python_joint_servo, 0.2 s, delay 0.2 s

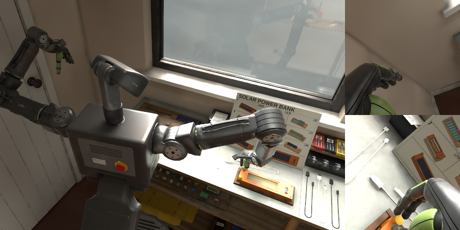R joints -5 118 -59 110 64 19 32, 288 -515 47, 3 1 -100, 98 20 3, 14, tips 16 34 124, 24 61 125, 6 65 126, -10 43 56, -22 42 51. L joints 113 83 -71 102 90 -96 18, 401 445 395, 0 0 -100, -100 0 0, 96, tips 15 12 123, 21 -106 124, 4 -106 125, -13 -107 122, -28 -104 102. Torso joints 391. Base. Camera -596 -346 1006, 77 17 -62, 24 -97 3
right.servo_j([-0.091, 2.067, -1.033, 1.915, 1.110, 0.329, 0.550])
right.gripper.move(0.014)
right.move_thumb(0.016, 0.034, 0.124)
right.move_index(0.024, 0.061, 0.125)
right.move_middle(0.006, 0.065, 0.126)
right.move_ring(-0.010, 0.043, 0.056)
right.move_little(-0.022, 0.042, 0.051)
left.servo_j([1.975, 1.456, -1.233, 1.778, 1.564, -1.673, 0.317])
left.gripper.move(0.096)
left.move_thumb(0.015, 0.012, 0.123)
left.move_index(0.021, -0.106, 0.124)
left.move_middle(0.004, -0.106, 0.125)
left.move_ring(-0.013, -0.107, 0.122)
left.move_little(-0.028, -0.104, 0.102)
torso.move(0.391)
base.move(0.000, 0.000, 0.000)

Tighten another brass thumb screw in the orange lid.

right.servo_j([-0.327, 2.103, -0.906, 1.783, 0.828, 0.575, 0.674])
right.gripper.move(0.013)
right.move_thumb(0.017, 0.035, 0.124)
right.move_index(0.024, 0.062, 0.124)
right.move_ring(-0.011, 0.043, 0.056)
left.servo_j([1.974, 1.455, -1.233, 1.776, 1.564, -1.673, 0.317])
